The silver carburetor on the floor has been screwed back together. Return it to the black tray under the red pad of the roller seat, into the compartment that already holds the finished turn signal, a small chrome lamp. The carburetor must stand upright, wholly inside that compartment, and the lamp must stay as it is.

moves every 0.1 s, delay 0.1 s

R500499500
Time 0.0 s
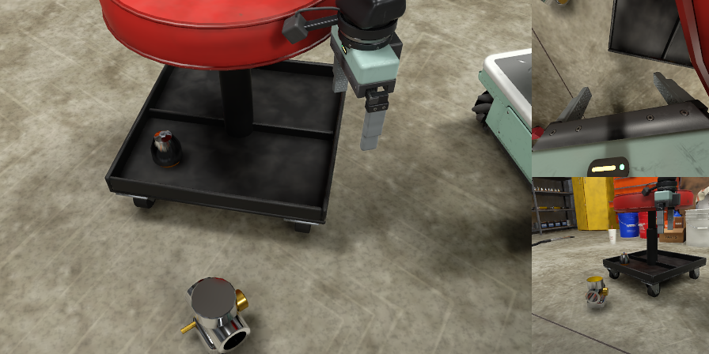C550 R529623382500600500478500597110e578499407

R500502494500499502500
R500506485499498505500
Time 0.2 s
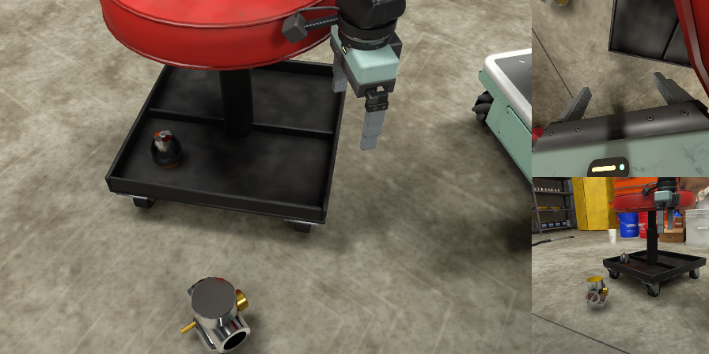C550 R529623382500600500478500597110e578499407

R498510474498496509500
R495514466497494512500
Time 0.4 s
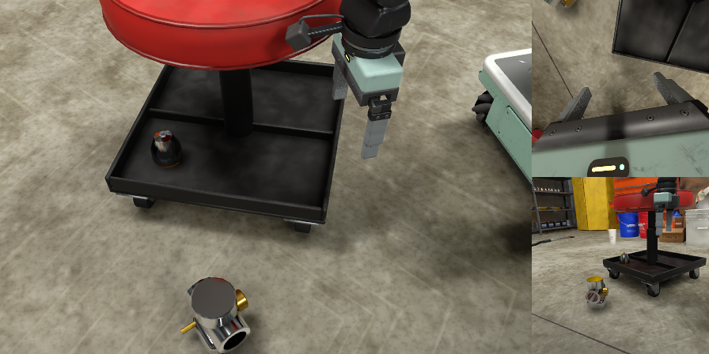C550 R529625378496600499476500597110e578500405

R490517462496493515500
R486518463494492517500
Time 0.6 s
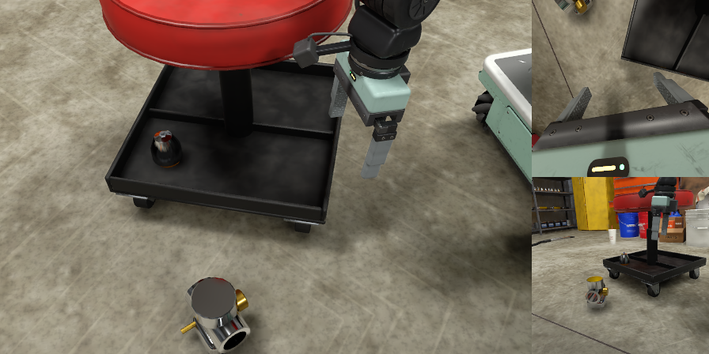C550 R528628371487599496472500596110e578501400

R481516467493492518500
R476514472493493519500
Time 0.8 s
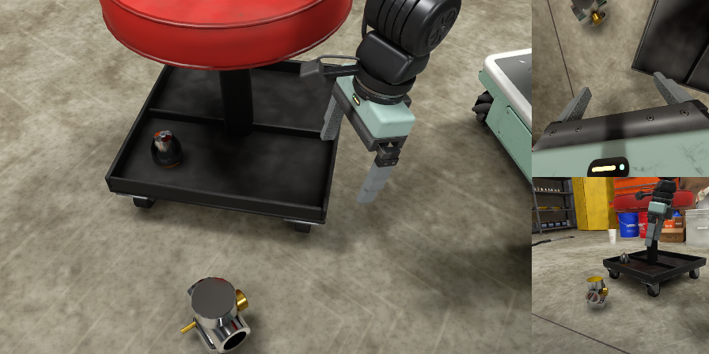C550 R524632364476597491466500594110e578503394

R473513477493494519500
R472512481492494519500
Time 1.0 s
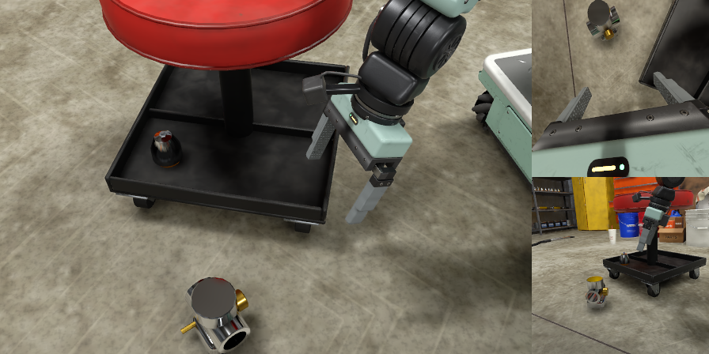C550 R519635358464592485462500592110e578506386

R471511484492494518500
R470510486492494518500
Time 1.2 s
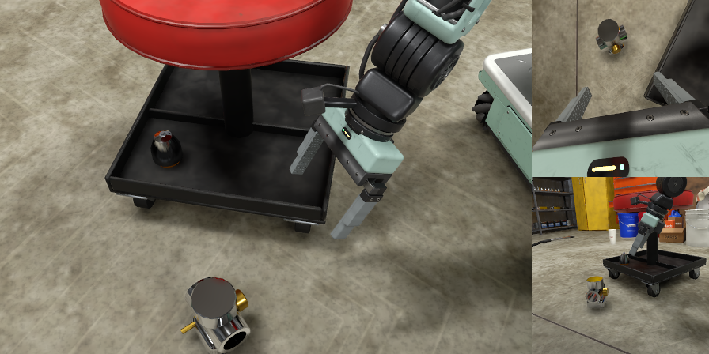C550 R514638354454586478458500591110e578510379

R470511487491494518500
R470512487491493519500
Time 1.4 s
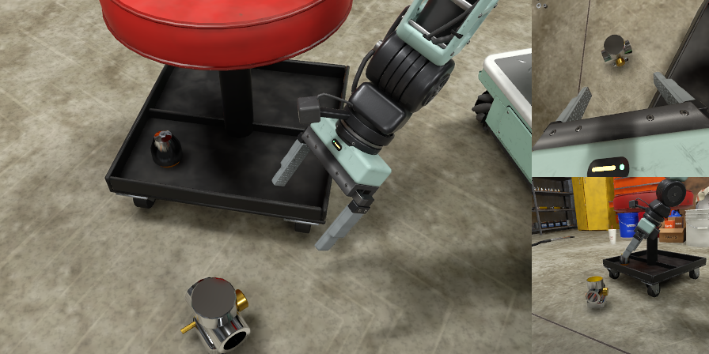C550 R508640351445579471454500589110e577515374

R470514487490494518500
R471516487490494517500
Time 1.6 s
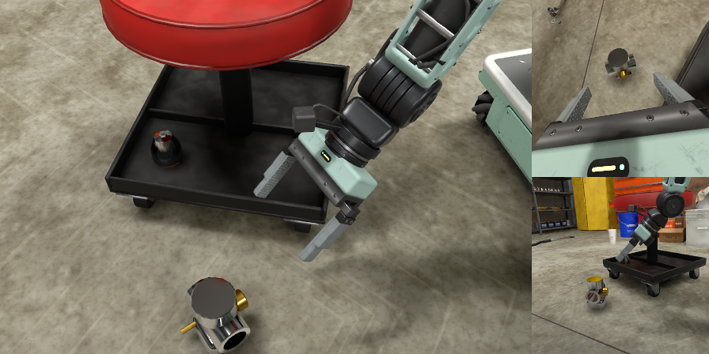C550 R502643348438569464450500586110e573522370

R472518488490495516500
R475522489492496513500
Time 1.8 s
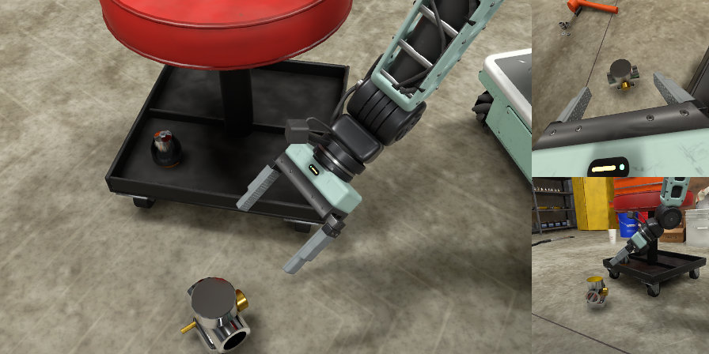C550 R496646346432559457446500584110e569530367

R480523491494497510500
R485521492496498506500
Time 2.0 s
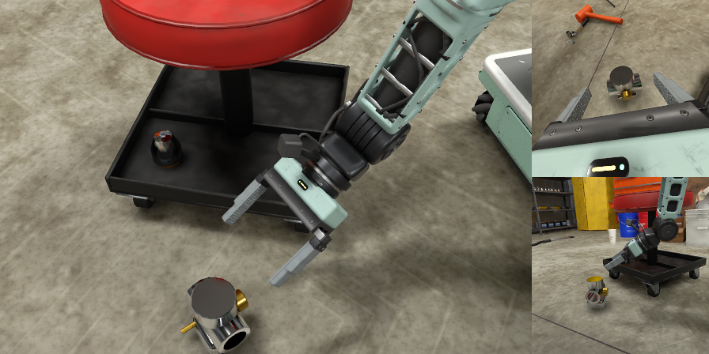C550 R491651343429551452444500583110e564539366

R491516494
R494511497
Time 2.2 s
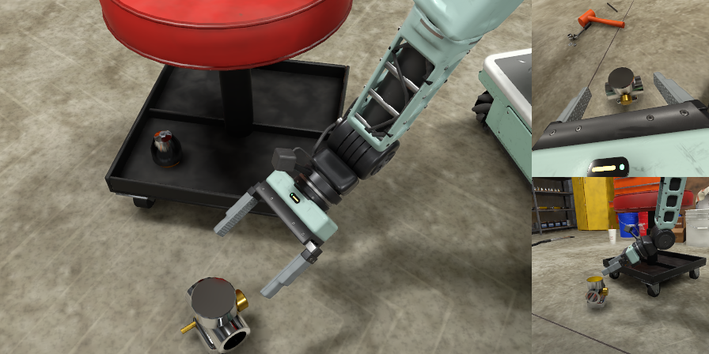C550 R489655342428547450443500582110e562547365

R497506499
hold
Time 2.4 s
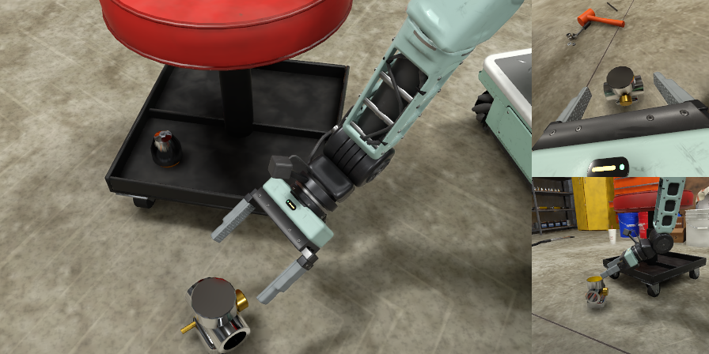C550 R488657341428547450443500582110e561550365

hold
hold
hold
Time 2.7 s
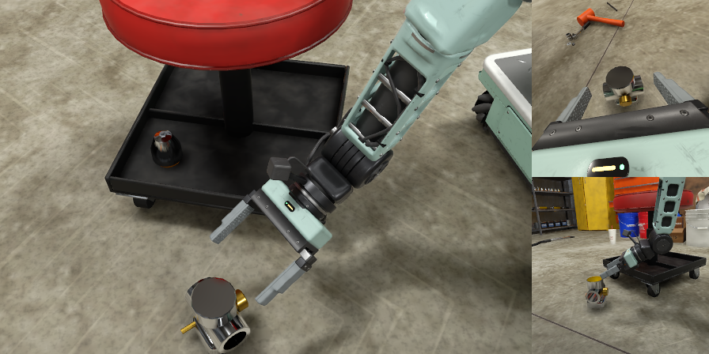C550 R487658341427547450443500582110e560550365

hold
R501498500
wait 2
R499499499
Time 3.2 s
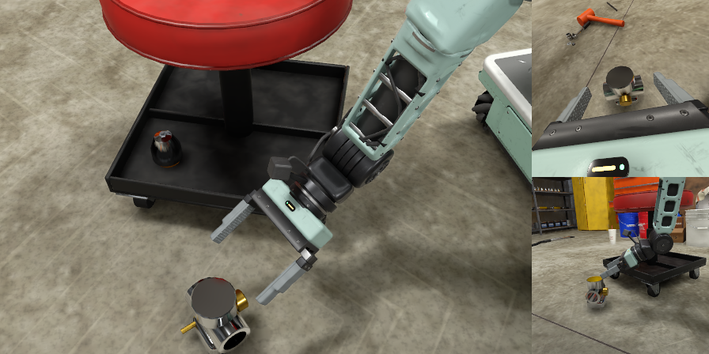C550 R488657341428547450443500582110e560550365

R494504495e500509496
R489510491
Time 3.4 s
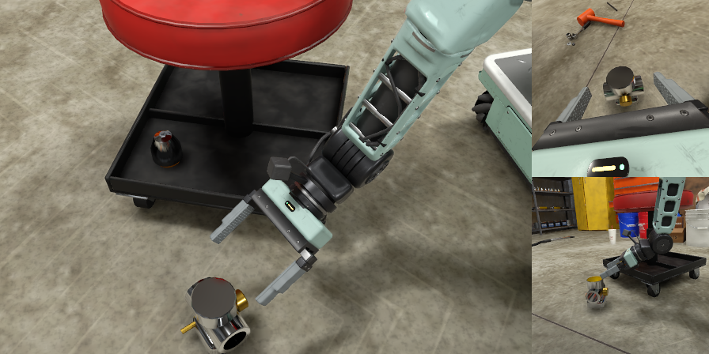C550 R487658341427547450443500582110e560550365

R484515488
R482516487
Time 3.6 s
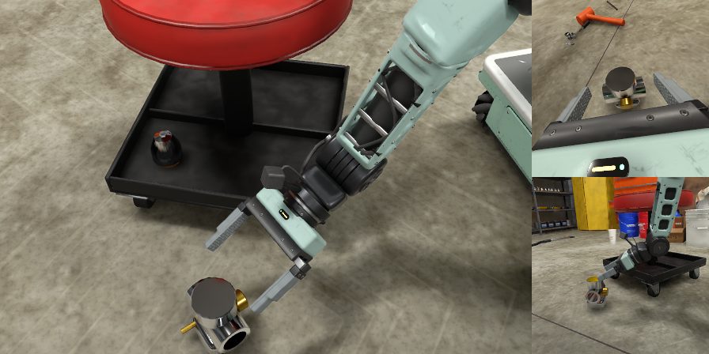C550 R485660339428547450443500582110e560553364

R483516488
R486513490
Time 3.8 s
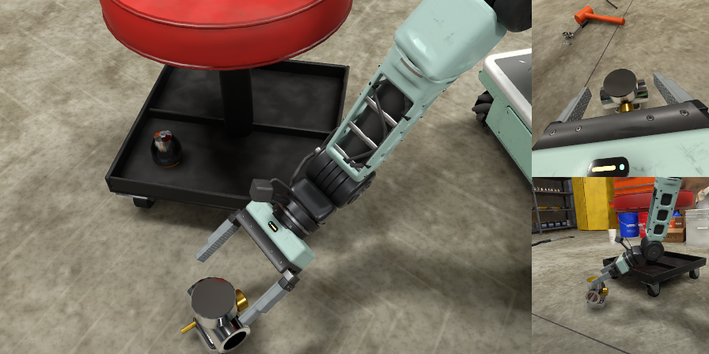C550 R481664336428547450443500582110e559558364

R489509492
R492507493
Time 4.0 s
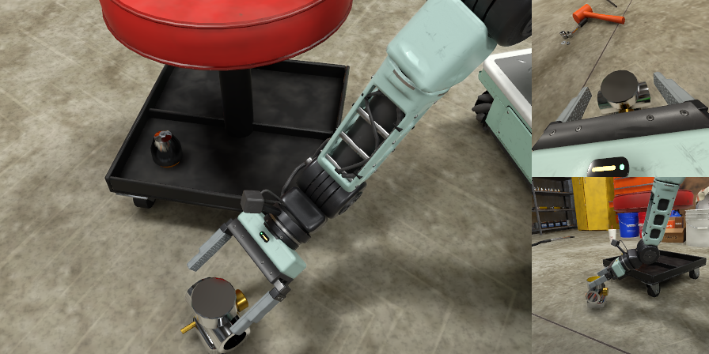C550 R478667334428547450443500582110e558561364

hold
R498500499
